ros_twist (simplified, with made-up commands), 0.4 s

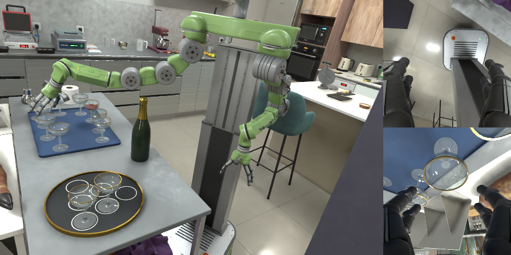R 499 -766 182, 17 -47 -87, 94 34 0, 105, tips 19 -60 147, 18 60 147, -18 60 147, -18 -60 147. L 133 186 5, 0 0 -100, 0 -100 0, 126, tips 18 74 147, 18 -74 147, -18 -74 147, -18 74 147. Base. Camera 1249 435 744, -82 -40 -42, -49 86 14

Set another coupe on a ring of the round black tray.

right_twist: {linear: {x: 0.001, y: 0.000, z: -0.028}, angular: {x: 0.00, y: 0.00, z: 0.00}}
right_gripper: {position: 0.105}
right_thumb: {thumb_x: 0.000, thumb_y: 0.000, thumb_z: 0.000}
right_index: {index_x: 0.000, index_y: 0.000, index_z: 0.000}
right_middle: {middle_x: 0.000, middle_y: 0.000, middle_z: 0.000}
right_ring: {ring_x: 0.000, ring_y: 0.000, ring_z: 0.000}
left_twist: {linear: {x: 0.000, y: 0.000, z: 0.000}, angular: {x: 0.00, y: 0.00, z: 0.00}}
left_gripper: {position: 0.126}
left_thumb: {thumb_x: 0.000, thumb_y: 0.000, thumb_z: 0.000}
left_index: {index_x: 0.000, index_y: 0.000, index_z: 0.000}
left_middle: {middle_x: 0.000, middle_y: 0.000, middle_z: 0.000}
left_ring: {ring_x: 0.000, ring_y: 0.000, ring_z: 0.000}
cmd_vel: {linear: {x: 0.000, y: 0.000}, angular: {z: 0.000}}
